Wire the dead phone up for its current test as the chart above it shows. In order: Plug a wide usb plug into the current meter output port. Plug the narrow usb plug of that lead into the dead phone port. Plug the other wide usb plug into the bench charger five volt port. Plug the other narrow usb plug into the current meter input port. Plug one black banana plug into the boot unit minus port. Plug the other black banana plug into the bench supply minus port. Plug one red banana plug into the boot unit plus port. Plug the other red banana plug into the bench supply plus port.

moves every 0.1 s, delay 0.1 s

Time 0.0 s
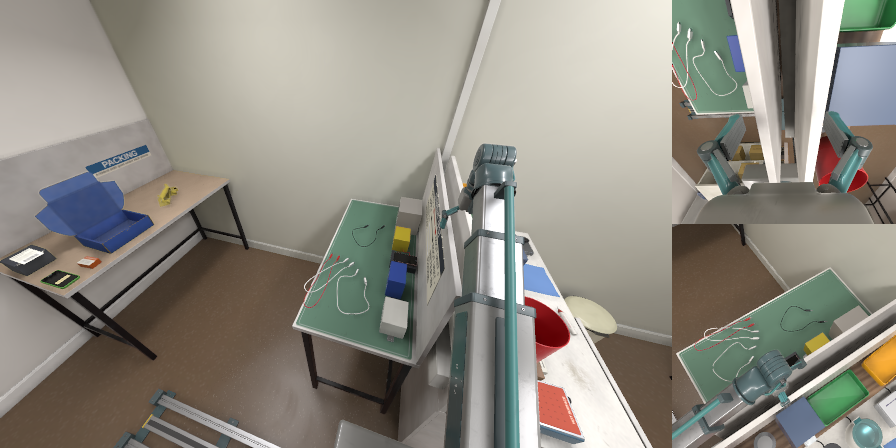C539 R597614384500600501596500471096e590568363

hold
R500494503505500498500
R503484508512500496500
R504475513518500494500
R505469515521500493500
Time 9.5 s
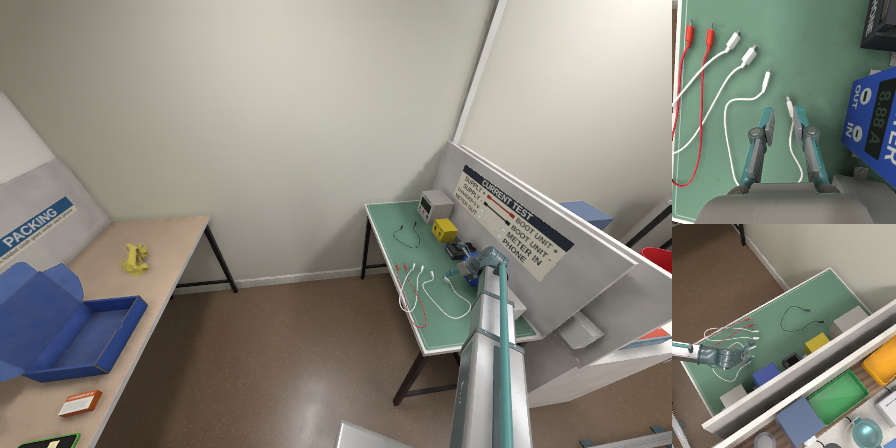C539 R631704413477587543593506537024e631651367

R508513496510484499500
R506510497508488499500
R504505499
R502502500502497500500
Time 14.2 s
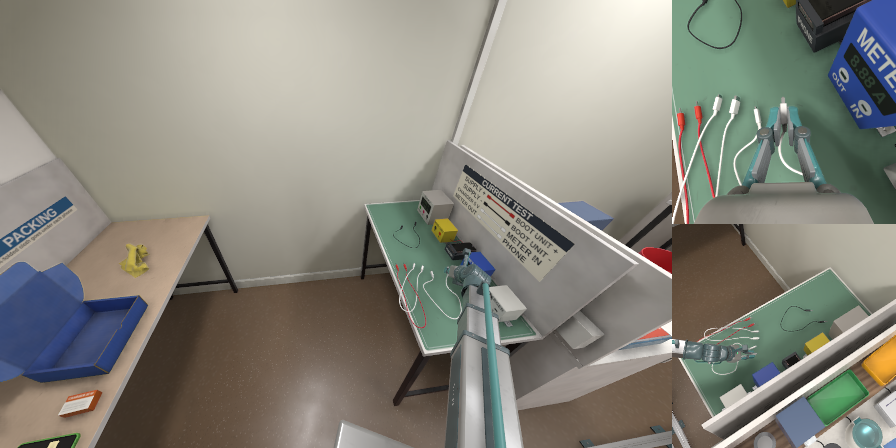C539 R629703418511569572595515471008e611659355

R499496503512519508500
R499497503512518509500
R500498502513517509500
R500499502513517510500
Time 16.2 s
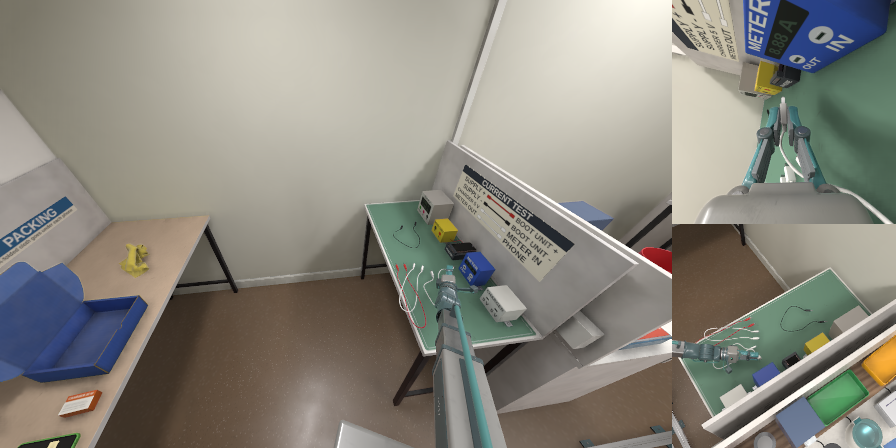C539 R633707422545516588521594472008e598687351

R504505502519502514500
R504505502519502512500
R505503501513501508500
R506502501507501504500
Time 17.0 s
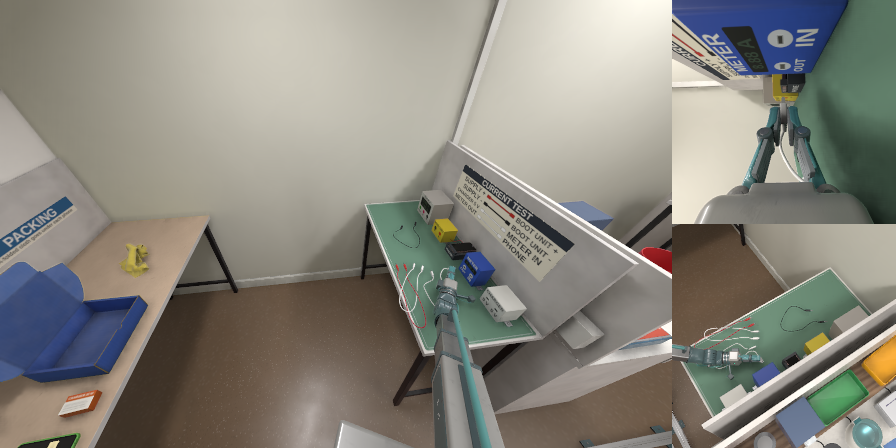C539 R636709423546500589500600500008e601697353

hold
hold
R511500501
R520500502
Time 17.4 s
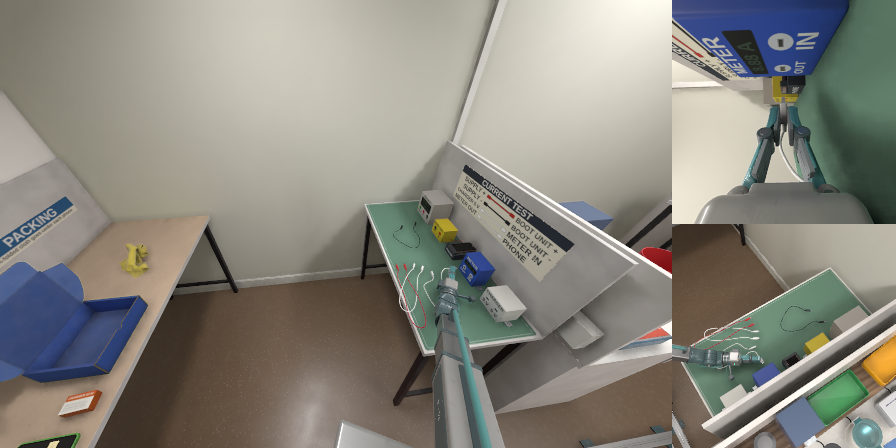C539 R637709423546500589501600500008e602697353

R527500503
R524500503
R518500503
R513500502
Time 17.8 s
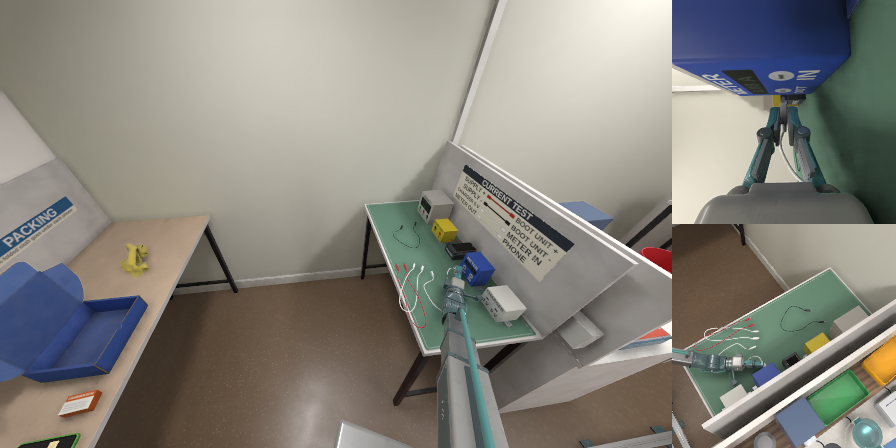C539 R645709424546500589500600500008e609697354

R511500502
R512500501
R511500501500500501500
hold
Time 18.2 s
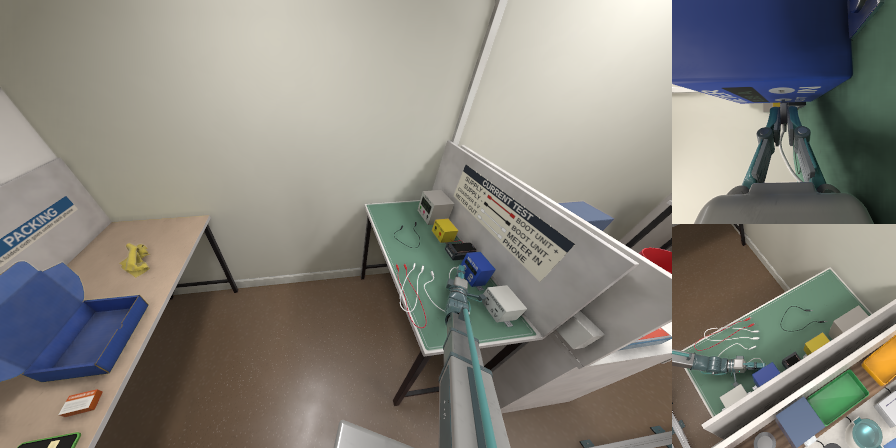C539 R648709424545500589501600500008e612697354

hold
hold
hold
R510500502
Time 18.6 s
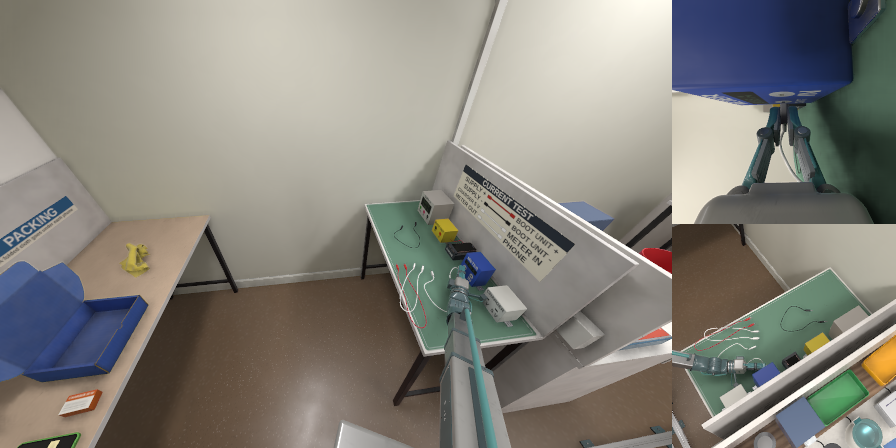C539 R648709424545500589500600500008e612697354

R513500502
hold
R511500502
hold
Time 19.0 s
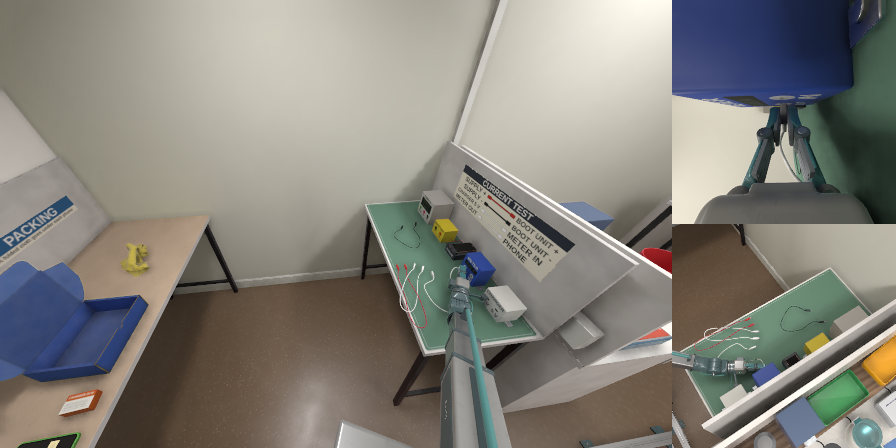C539 R649709424544500590500600500008e613697354

hold
R513500502
R514500503
R515500503
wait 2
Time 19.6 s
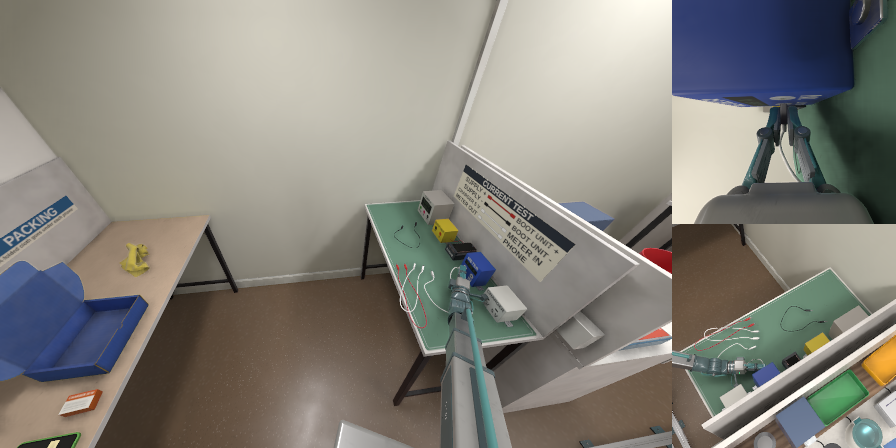C539 R650709424544501590500600499008e614697354

hold
R511500502
R507500501
R503500501
R500500500
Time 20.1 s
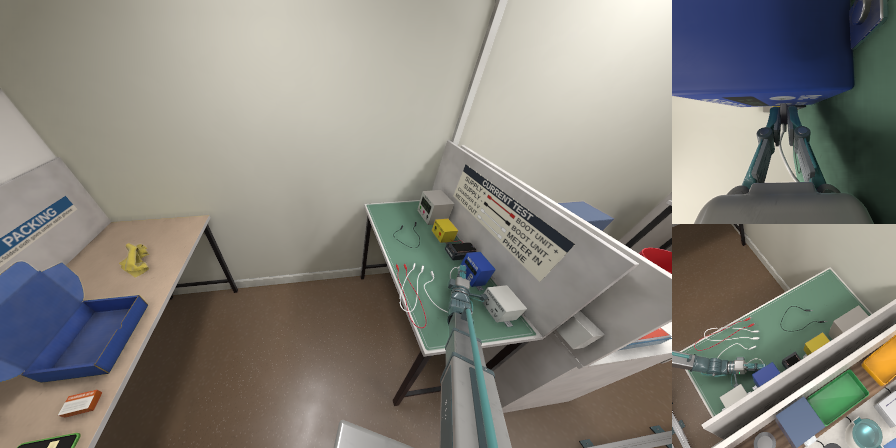C539 R649709425544500590500600500008e613697354

R500500499
R500500499
hold
hold
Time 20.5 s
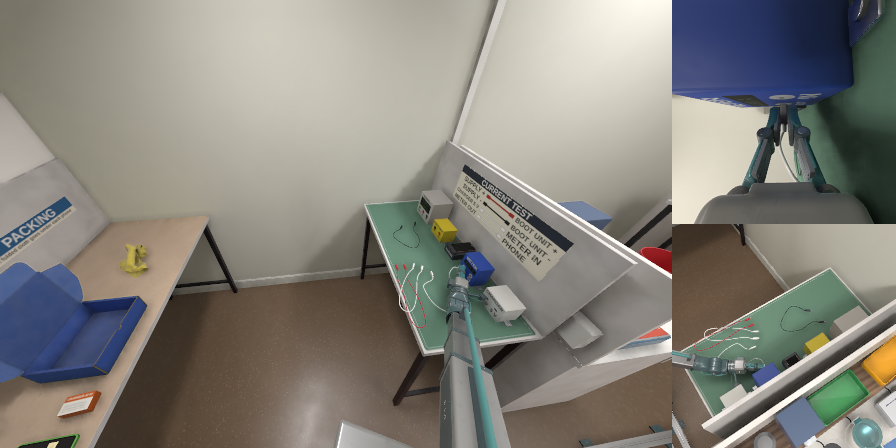C539 R648709425545500589500600500008e612697355

R501500499500501500514
R500500499
R500500499500500500500
hold
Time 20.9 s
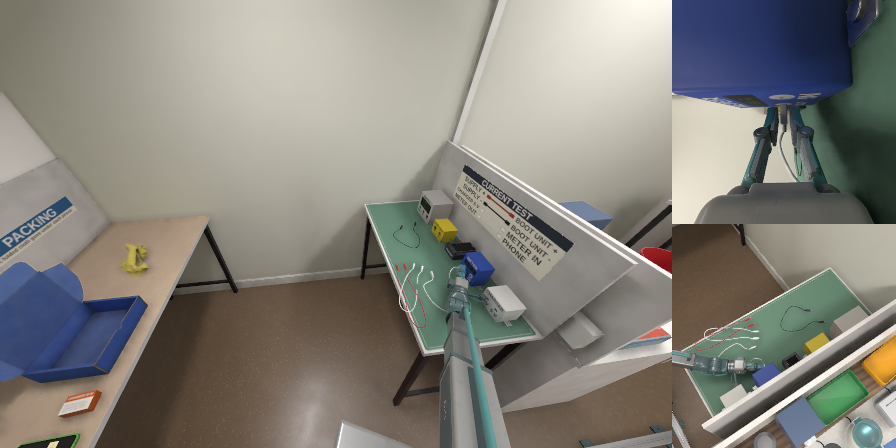C539 R648709425546500589500600500022e611697355

hold
hold
R492499490
R484496481
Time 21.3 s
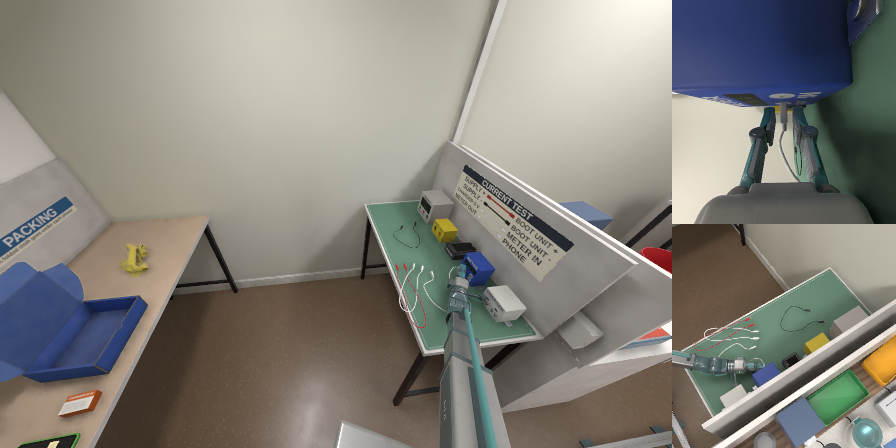C539 R648709424546500589500600500022e611697354

R477481478498500499500
R475467485496500497503
R478465493491499493503
R481475498486498490500
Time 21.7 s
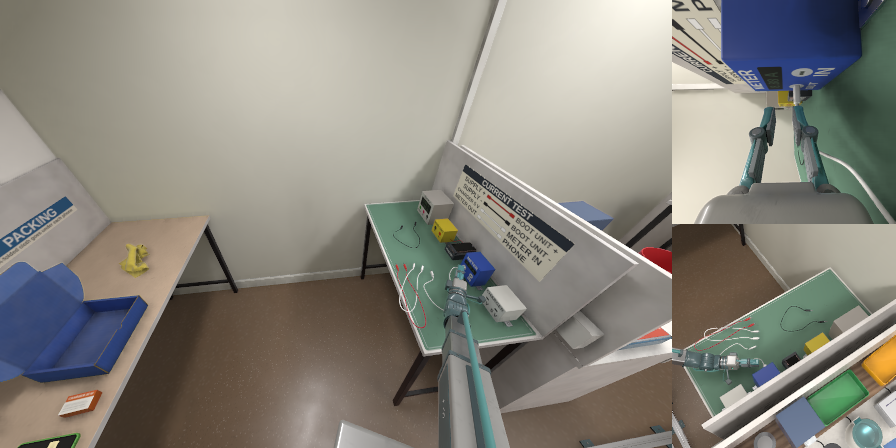C539 R640701418546503589503600496025e604688348

R485487501482498487500
R487493502481497487500
R488496502481496486500
R488498501482495487500
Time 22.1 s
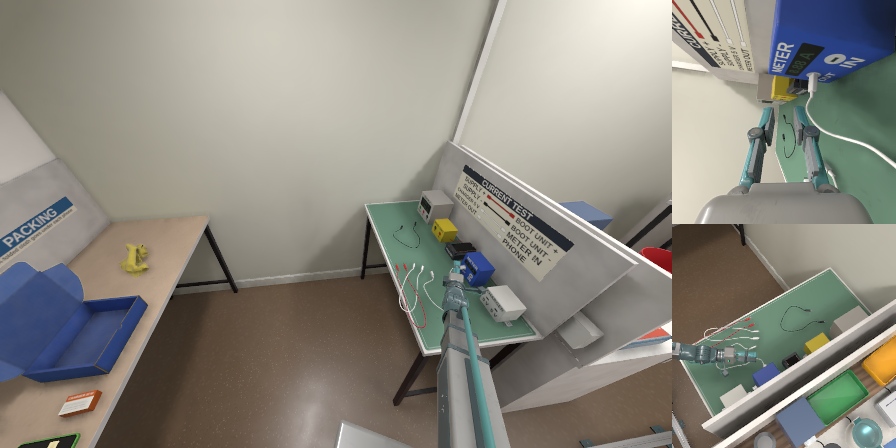C539 R635697418544515589519595475025e600679347

R488499501482494487500
R489499502482493487500
R489499502482493487500
R490499501483492487500
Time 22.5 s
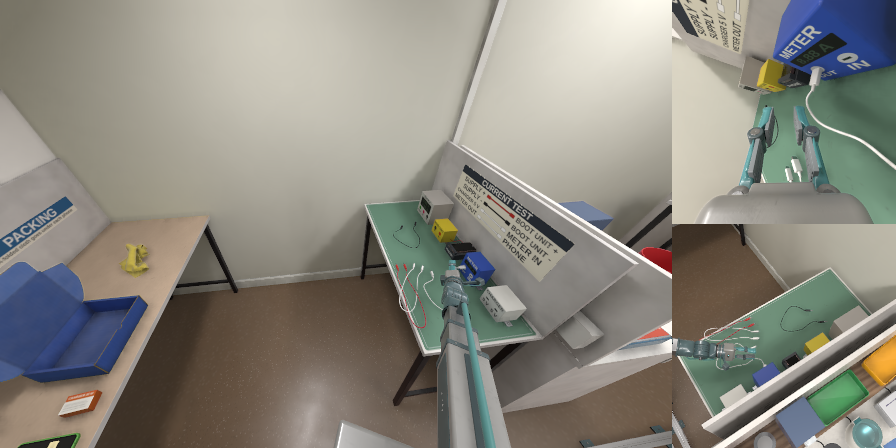C539 R631697419541527587536583457025e598672348

R489499501483492487500
R489501501483491488500
R489501502483489488500
R490502502484488489500
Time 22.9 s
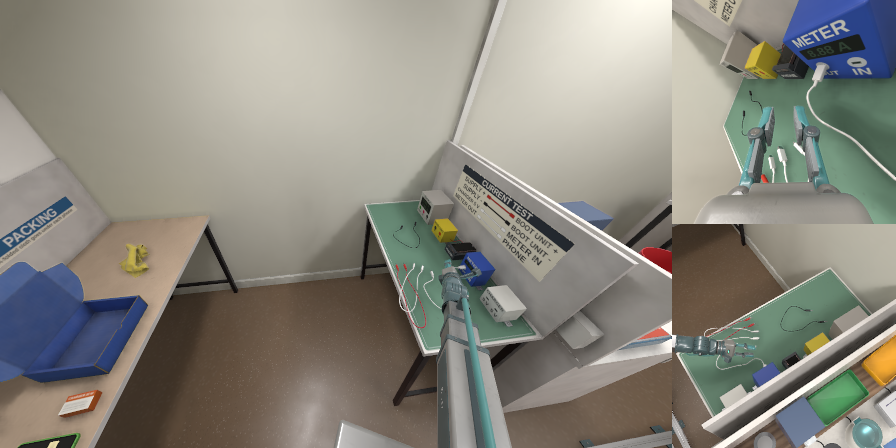C539 R628696419537539584552567447025e597667349

R490503501484487489500
R491504501484487488500
R491504501484487488500
R492505501484487489500
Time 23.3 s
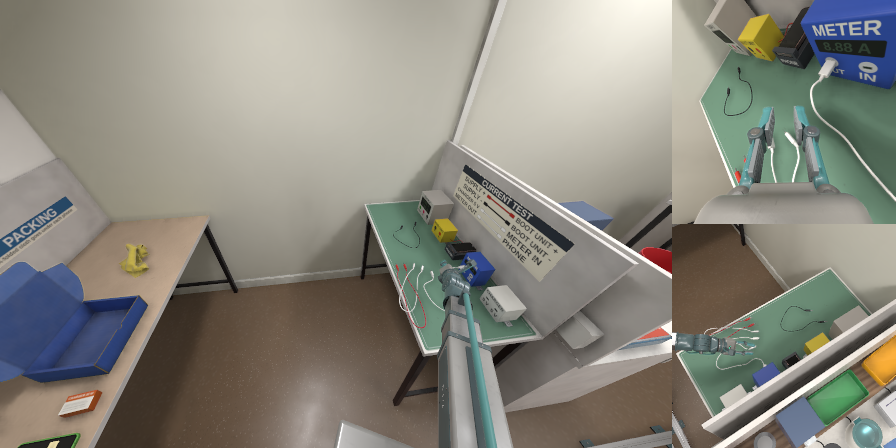C539 R624698419530550581569548445025e597663351

R493506501485486490500
R493507501485485491500
R493508500486484491500
R493508500486484491500
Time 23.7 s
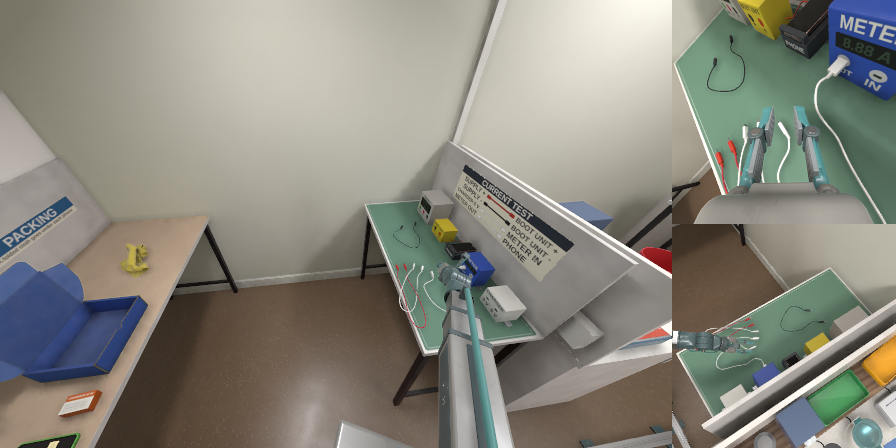C539 R622700420523561576582529451025e599659354

R494508500487483491500
R494509501487483492500
R494510501487482493500
R494510500488482493500
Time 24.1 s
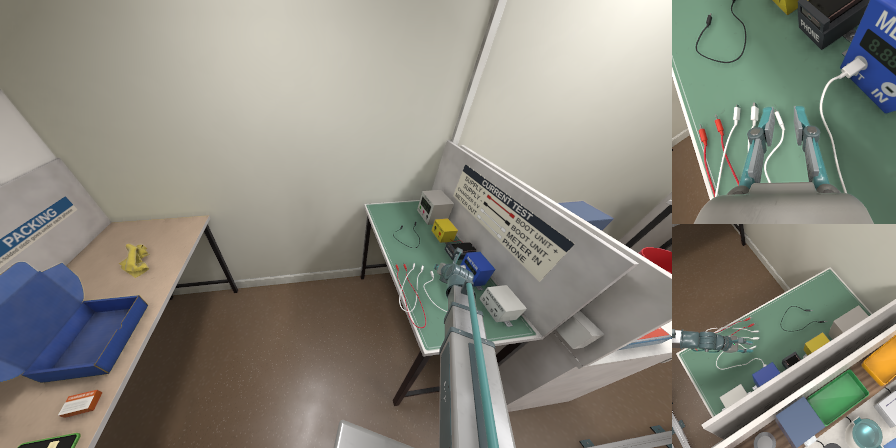C539 R620703420515570570593514466025e601658358

R495510500488481494500
R495509500489481494500
R495509500490481495500
R495508500491483495500
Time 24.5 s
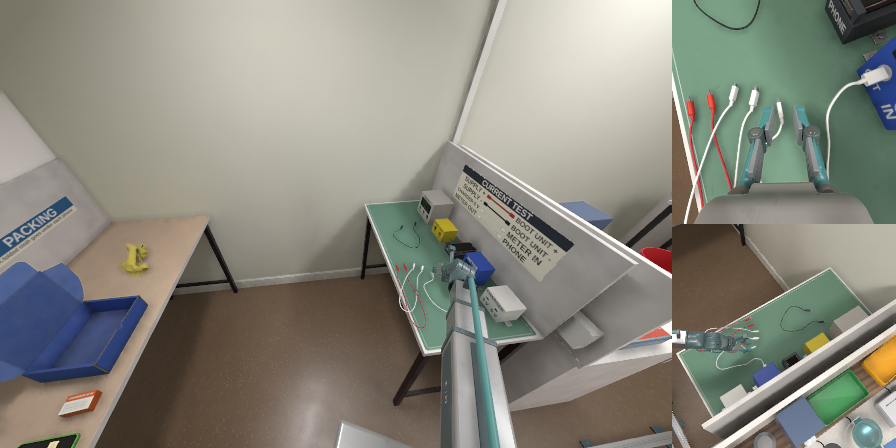C539 R618706420506578562599503487025e604657362

R496506500494487497500
R498503500496492498500
hold
hold
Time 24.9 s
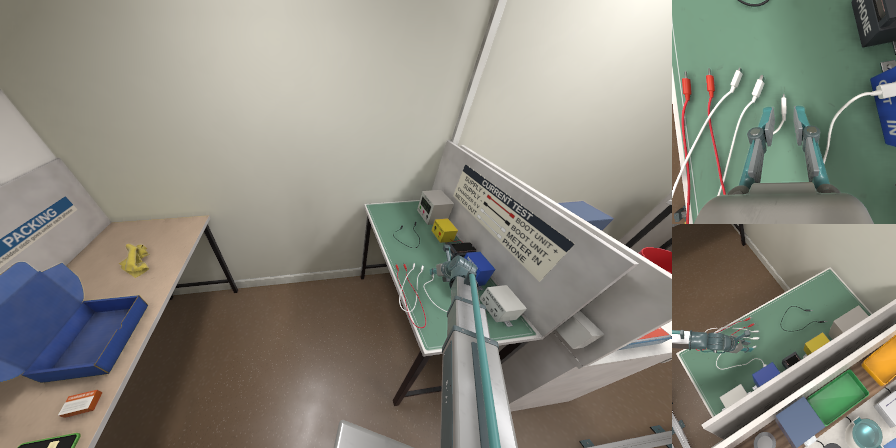C539 R617708420501582558600500499025e606656365

hold
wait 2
R500507506500502500500
R500512511500503500500
R500516512500503500500
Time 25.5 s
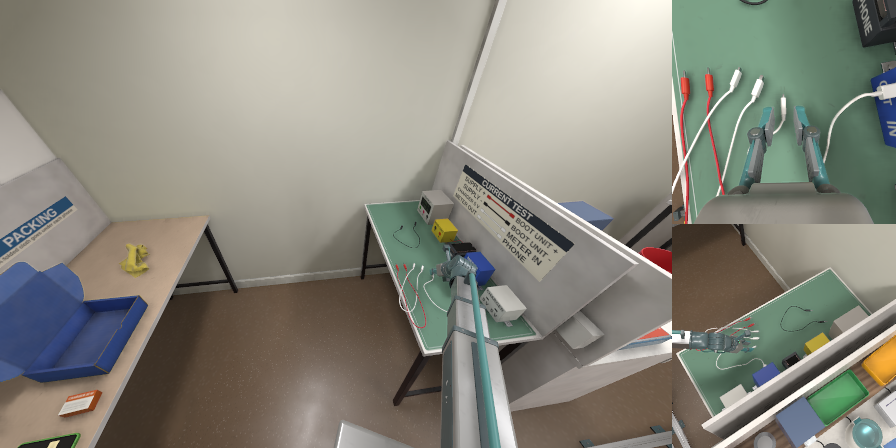C539 R617710421502582557600500497025e606658366

R500515508
R500513503
R500512502
R500508501
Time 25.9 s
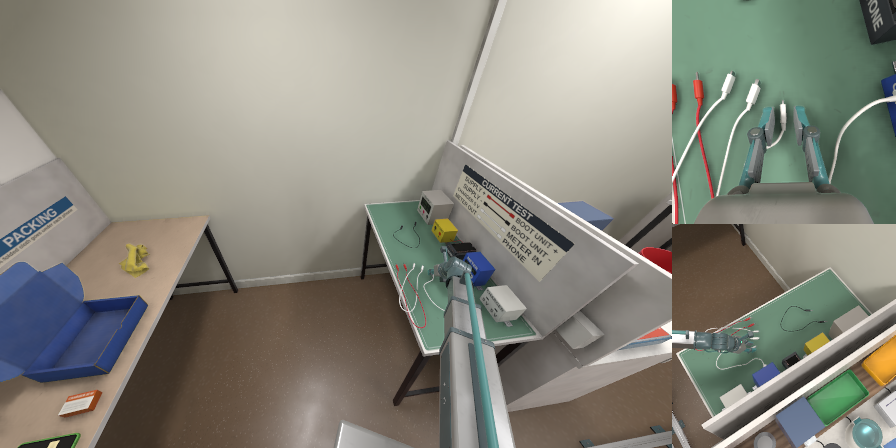C539 R617714423503582557600500496025e606662369

hold
R500501500
R500500500500500500475
hold
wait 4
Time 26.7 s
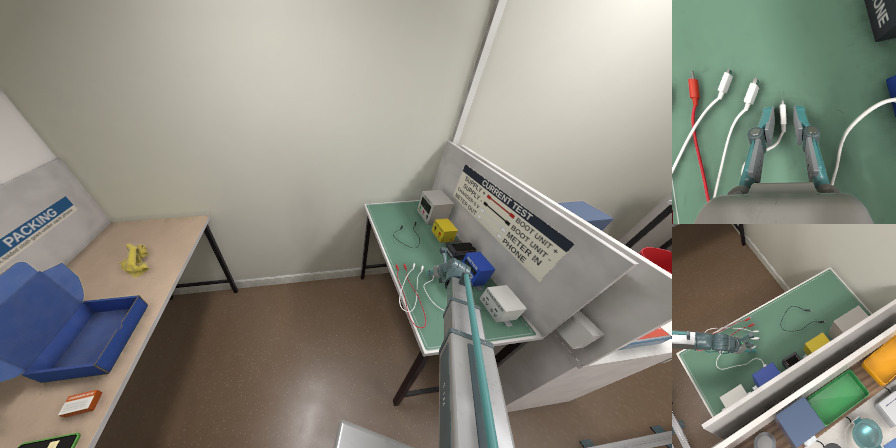C539 R617715424503582557600500496025e606663369

hold
hold
hold
hold
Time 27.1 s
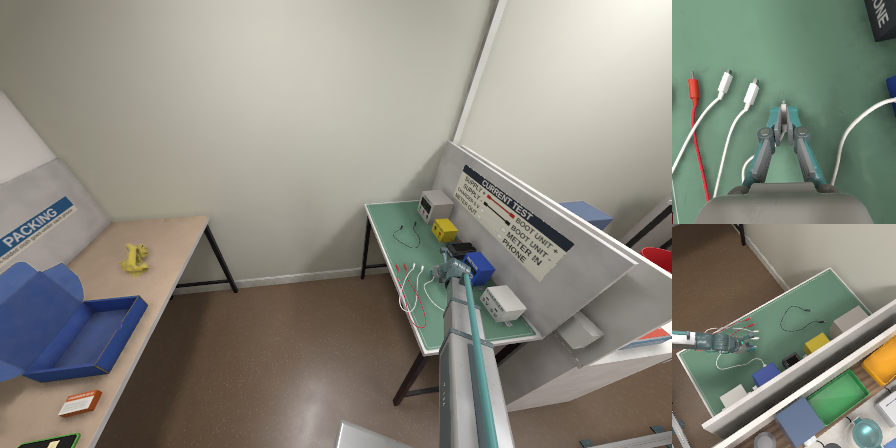C539 R617715424503582557600500496007e606663369

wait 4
R501488502502504502500
R502477504505508503500
R504473507508513505500
R505478509511516505500
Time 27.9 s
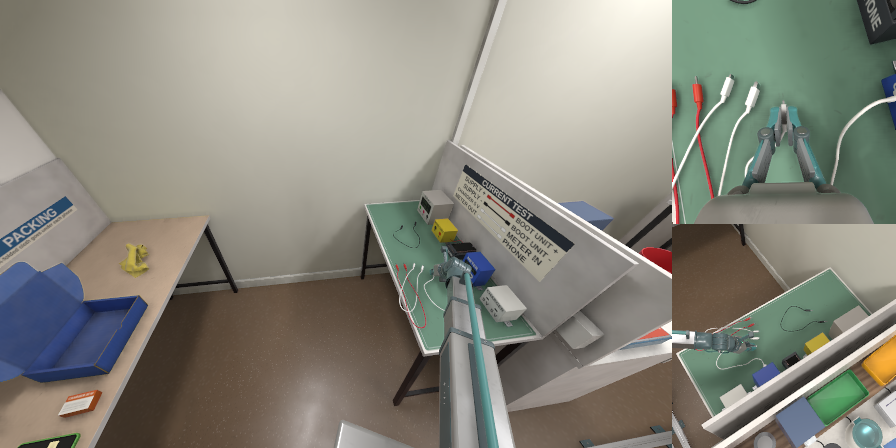C539 R617711424504580560600502490006e605659368

R506484510512518507500
R507486511513518507500
R507488510514518508500
R506489511514517508500
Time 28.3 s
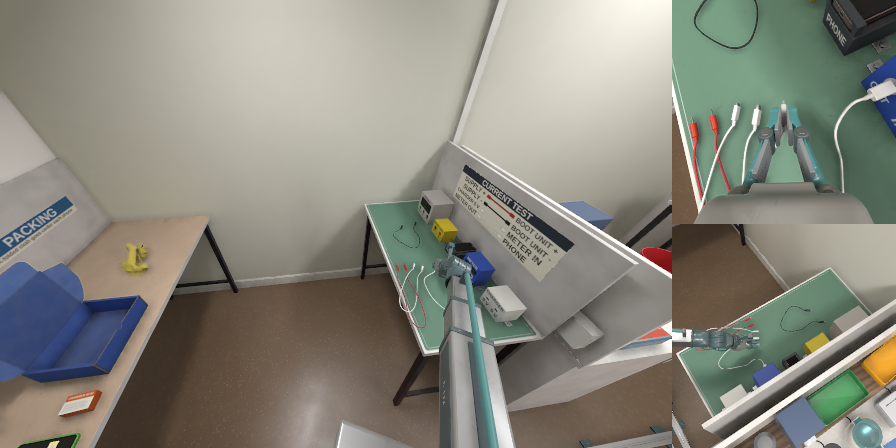C539 R619705428511572569595513471006e603659366

R506490512514517509500
R506491513514516510500
R506493513515516511500
R505494514515515511500
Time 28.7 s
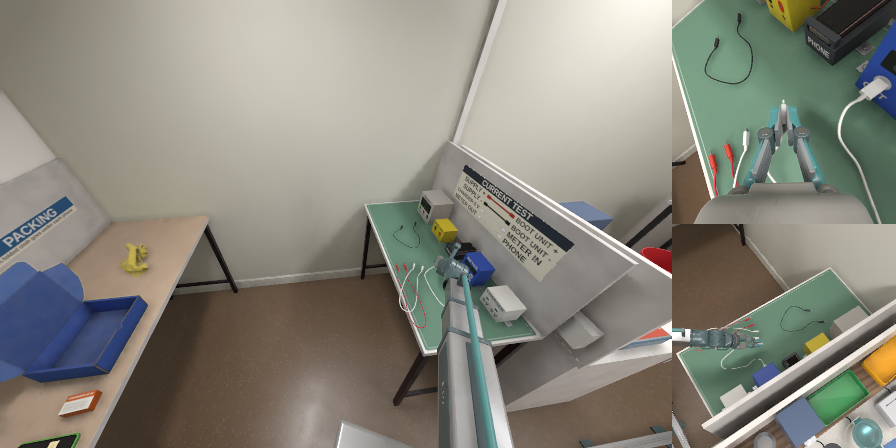C539 R621701432519561577585529456006e601661366

R504495515515514511500
R504496517515514511500
R504498517516513512500
R504499518516512512500
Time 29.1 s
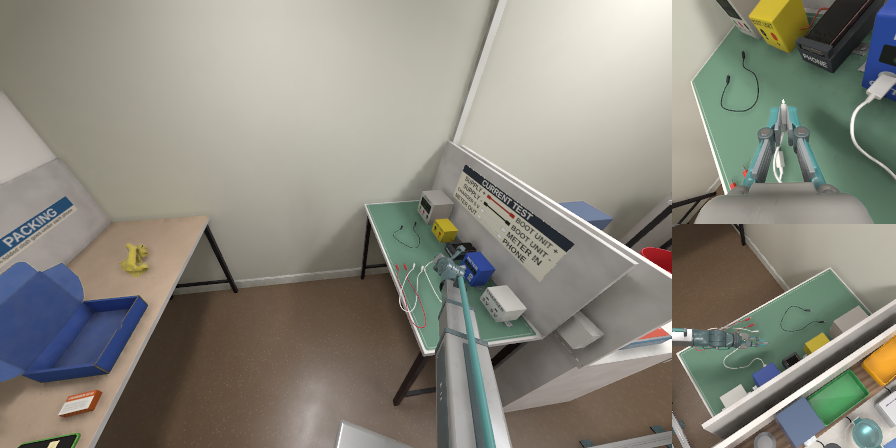C539 R623700437524551582573546450006e600664367

R504499517516512513500
R505500517516511513500
R505502515516511513500
R506504514516511513500
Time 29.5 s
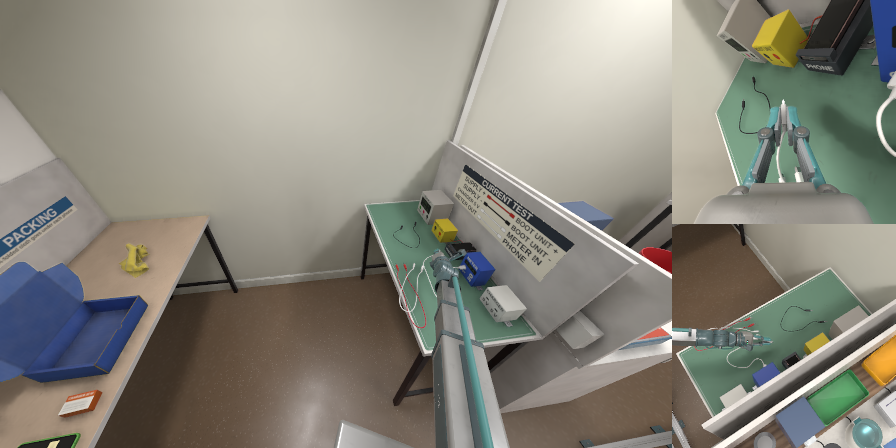C539 R625700443530538588556568452006e599672372

R506504513516510513500
R506505512516509513500
R507506511516508514500
R507508510517508514500
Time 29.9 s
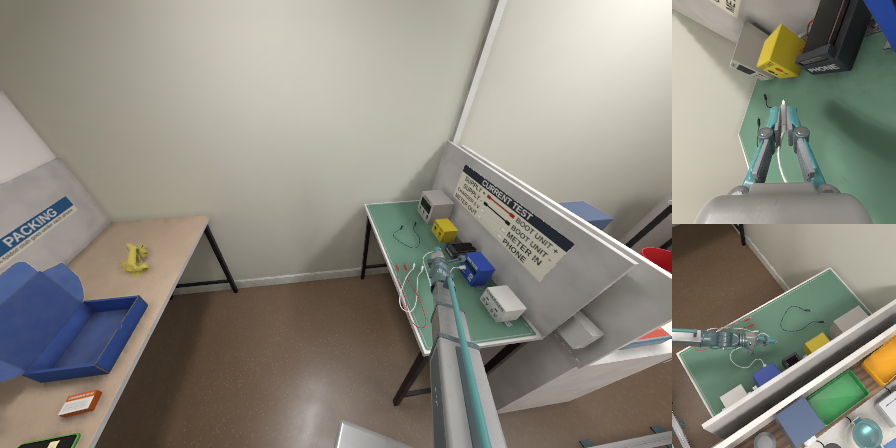C539 R627701448536526590538584460006e598679375

R508509509517508514500
R509511508518508514500
R510511507518507514500
R510512506518506514500
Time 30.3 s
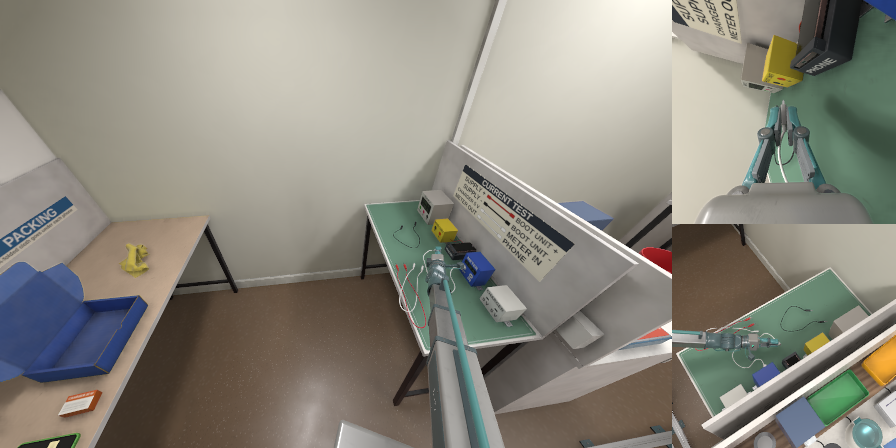C539 R629704451540516590522594474006e598686377

R510512506518506514500
R510511506517505513500
R509509505513504510500
R509505503
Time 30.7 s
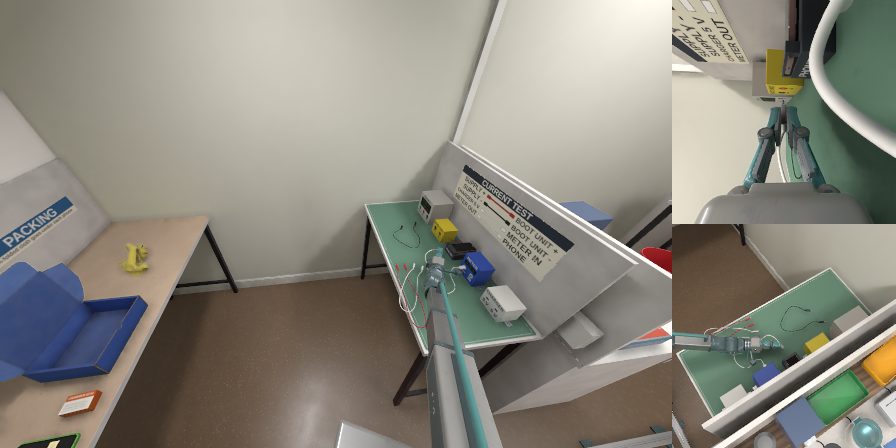C539 R633708453545502589503600496006e599698381

R507501501
R506500500
hold
R502500500
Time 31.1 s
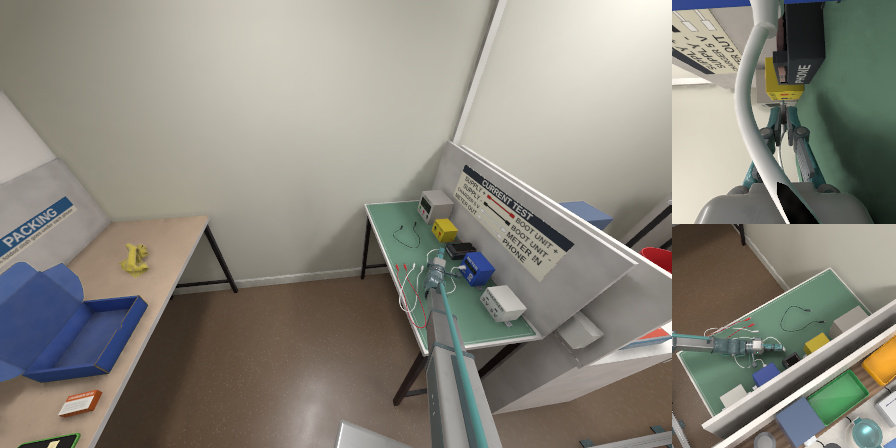C539 R635709454547500588500600500006e601699382

hold
hold
hold
R510500502
R518500504
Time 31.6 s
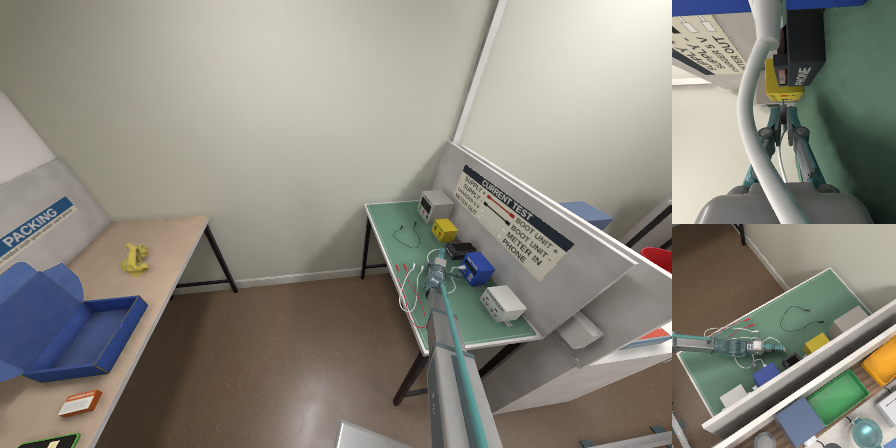C539 R636709453547500589500600500006e602699382

R523500504
R520500503
R515500502
R512500502
